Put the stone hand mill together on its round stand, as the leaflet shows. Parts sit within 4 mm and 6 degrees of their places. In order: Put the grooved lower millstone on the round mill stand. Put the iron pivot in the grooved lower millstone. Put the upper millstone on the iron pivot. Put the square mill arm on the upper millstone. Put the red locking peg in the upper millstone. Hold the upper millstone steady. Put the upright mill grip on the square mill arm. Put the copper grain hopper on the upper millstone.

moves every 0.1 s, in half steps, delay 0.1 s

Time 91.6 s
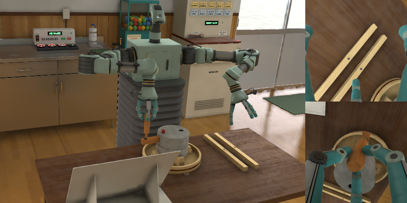C521 R503674667503596473489527596022t500484646i517510647m482512646e431614675 L633685712536582455507450414142t500582646i571459647m429459647e649624797

R495516495506500499500
R497520497
R498524500
R498526502
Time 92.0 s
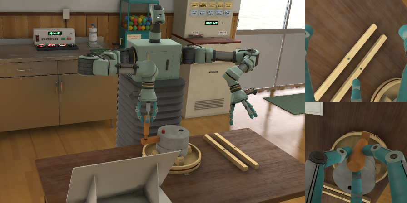C521 R502677666503597477489524597022t500484646i517510647m482512646e430617675 L633685712536582455507450414142t500582646i571459647m429459647e649624797

R498524502
R498520502
R498514502
R498508502t500505498i490496496m509496496
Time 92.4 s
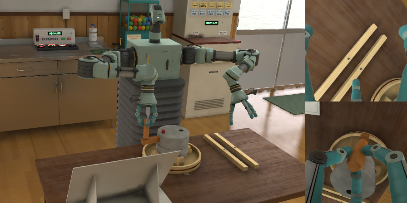C521 R502681666503597477489524597022t500484646i517510647m482512646e430619674 L633685712536582455507450414142t500582646i571459647m429459647e649624797

Rt500502500i497499499m503499499
Rt500499500i501500500m499500500
R500498502t500498500i502501500m498501500
Rt500497500i503501500m498502500
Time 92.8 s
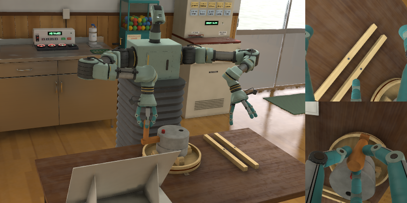C521 R502682666503597476489524597025t500482647i518511647m480512647e430620674 L633685712536582455507450414142t500582646i571459647m429459647e649624797

Rt500496500i503502500m497502500
Rt500488500i508505500m492505500
Rm494503500
Ri505503500m496501500
